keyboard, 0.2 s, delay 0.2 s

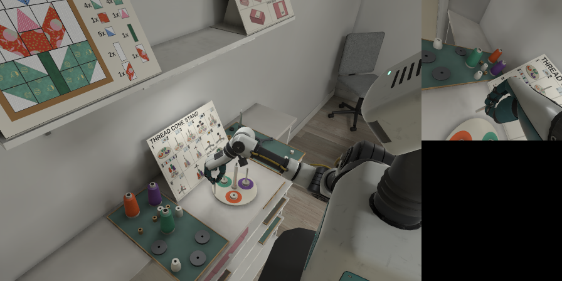R 23 804 794, -1 100 1, -100 -1 -7, 0, tips 16 38 124, 24 52 125, 7 52 125, -10 41 61, -22 40 55. Base. Camera 941, 1 61 80, 100 -1 0

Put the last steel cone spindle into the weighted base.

> d18 w4 q8
